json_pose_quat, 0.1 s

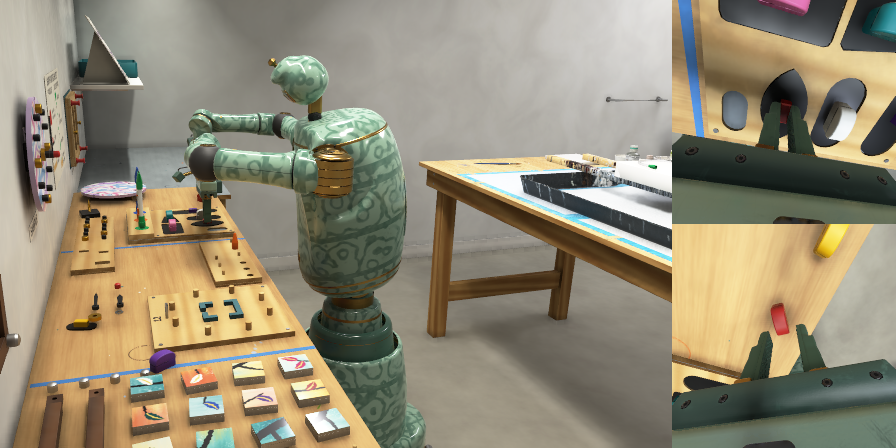R 453 -493 68, 0 -1 -100, -70 -72 0, 31. L 424 -156 36, 0 0 -100, 19 -98 0, 11. Base. Camera 303 1677 557, -14 -95 -28, -99 14 3
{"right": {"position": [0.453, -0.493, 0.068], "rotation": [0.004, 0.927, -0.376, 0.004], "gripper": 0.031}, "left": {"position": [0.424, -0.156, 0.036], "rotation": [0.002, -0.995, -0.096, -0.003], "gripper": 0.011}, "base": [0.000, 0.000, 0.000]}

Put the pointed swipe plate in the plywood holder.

{"left": {"position": [0.423, -0.155, 0.032], "gripper": 0.000}}
